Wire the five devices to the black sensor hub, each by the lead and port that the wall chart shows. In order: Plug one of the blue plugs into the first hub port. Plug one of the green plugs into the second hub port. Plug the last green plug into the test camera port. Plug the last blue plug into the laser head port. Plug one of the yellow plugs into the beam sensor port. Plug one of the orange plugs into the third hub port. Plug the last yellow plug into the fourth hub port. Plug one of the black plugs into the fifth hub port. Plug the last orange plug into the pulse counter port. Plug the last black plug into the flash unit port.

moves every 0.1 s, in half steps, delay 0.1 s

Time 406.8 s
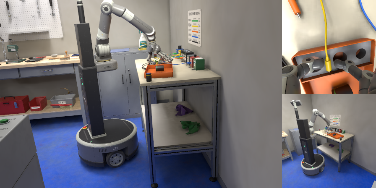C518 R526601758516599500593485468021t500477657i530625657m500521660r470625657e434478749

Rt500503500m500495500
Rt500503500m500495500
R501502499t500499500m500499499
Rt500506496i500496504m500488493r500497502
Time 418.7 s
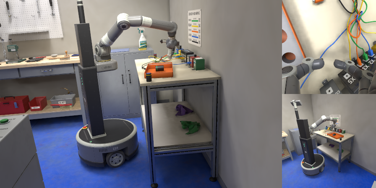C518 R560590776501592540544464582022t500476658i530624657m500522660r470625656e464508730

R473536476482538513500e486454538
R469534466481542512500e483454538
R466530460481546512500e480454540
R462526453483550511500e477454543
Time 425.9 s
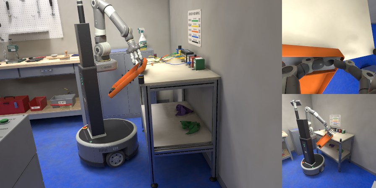C518 R492590710535589470487473405022t500477657i530625657m500522660r470622659e412466782

R515502508497496503500t500497502
R517500509497496503500
R518500511500494503500
R519500512500492503500
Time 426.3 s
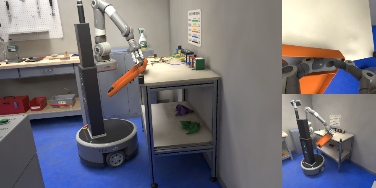C518 R494589711535589471491472404022t500476658i530625657m500522660r470622659e412466783

R521500514499492501500t500497502
R521500516499492501500
R521500516499492501500
R522498515499492501500
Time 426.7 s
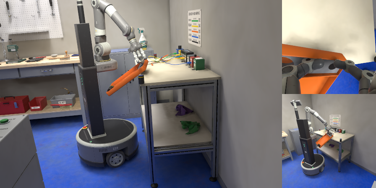C518 R496589714535590473497472404022t500476658i530625657m500522660r470622659e412466783

R523496516500490503500
R522498518500492503500
R522498515499492501500
R521498514499492501500
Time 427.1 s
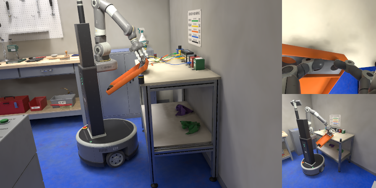C518 R499588717536590475503472404022t500476658i530625657m500522660r470622659e412466783

R519498515500494503500
R518498513500496503500
R517500512499496501500t500498501
hold
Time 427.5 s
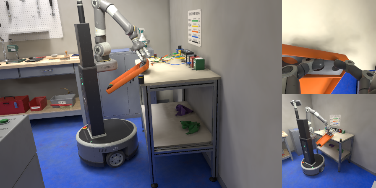C518 R501588719536590476507472404022t500476658i530625657m500522660r470622659e413466782

Rt500498500
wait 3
R511500506
R515500508
R518500511500498503500
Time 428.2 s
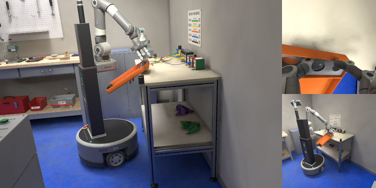C518 R502588720536590476507472404023t500476658i530625657m500522660r470622659e413466782

R519500512
R522500512500502503500
R526498514498502504500
R529500514498502504500
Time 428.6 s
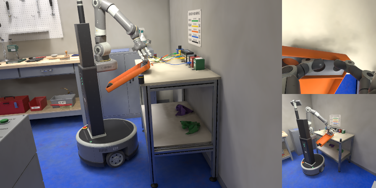C518 R504588721535591476507472404023t500475658i530625657m500522660r470622659e415467782

R529500514500504506500
R531502510498504507500
R535504508498504507500t500501500
R538506509498504507500
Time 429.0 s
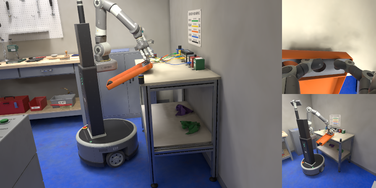C518 R508589723530592475506472404024t500474658i530625657m500522660r470622659e418467780

R538506509500504508500
R538508506498504510500
R537512504500504511500t500501499e550512492
R535516506500504511500t500501499
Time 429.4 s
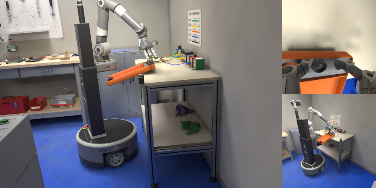C518 R514591724523594474505472404023t500475658i530625657m500522660r470622659e426468777

R534516507498502510500t500501499
R532516503498502510500t500501500
R532516503500504511500
R528520504500504511500
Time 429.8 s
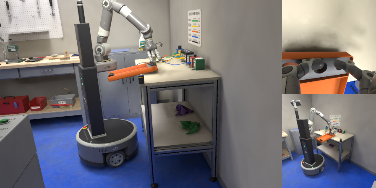C518 R520594725515595473505472404022t500476657i530625657m500522660r470622659e436471776

R528522504500502511500
R525520504498502510500
R527518502498502507500
R527520502498500507500t500499501
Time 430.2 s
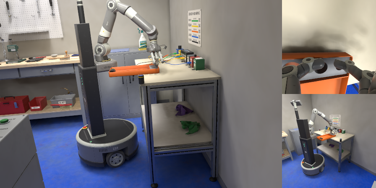C518 R524598725507596472505472404021t500477657i530625657m500522660r470622659e445475774

R534524501498502507500t500498502
R537524501
R537524501496504504500t500496503
R537524501493504504500t500495504
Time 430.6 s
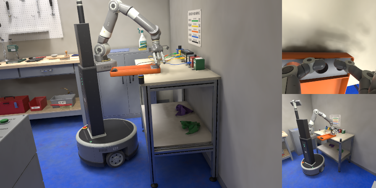C518 R527599726504597475507474404019t500479655i530625657m500522660r470622659e450477773

R535524503t500494505
Rt500493505
R521524502493502504500t500492506
Rt500491506
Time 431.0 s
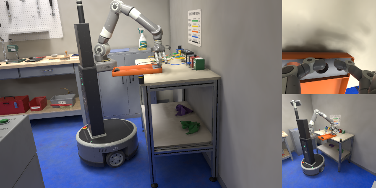C518 R531599726503597475507475404019t500480655i530625657m500522660r470622659e452478772

hold
Rt500491506
Rt500491506
Rt500490507
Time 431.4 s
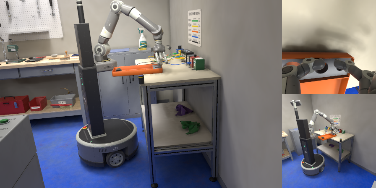C518 R531599726502597475507475404020t500478656i530625657m500522660r470622659e453479772

hold
hold
hold
R513518505
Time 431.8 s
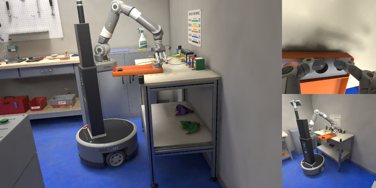C518 R531599725502597474507474404021t500478656i530625657m500522660r470622659e453479772

R510516505
R515516505
R522516507
R534516507
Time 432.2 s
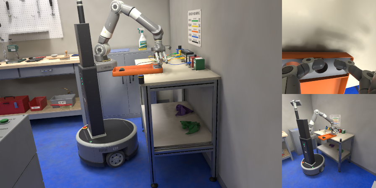C518 R531599725502596474507473404021t500477657i530625657m500522660r470622659e453479773

R542516507
R544516506
R546516506
R549516506
